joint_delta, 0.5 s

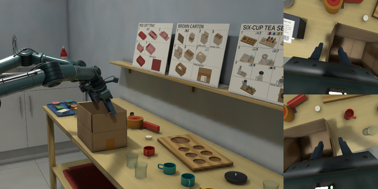R joints 104 0 -113 52 -84 64 51, 656 0 200, 43 1 -90, 4 -100 0, 50. L joints 109 36 -117 74 -87 62 42, 643 260 195, 40 4 -92, 6 -100 -2, 50. Torso joints 361. Base. Camera 191 -1470 616, 38 90 -21, 92 -39 1

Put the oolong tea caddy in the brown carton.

R536528484586459467573500 L525527492561443466557500 B500500500
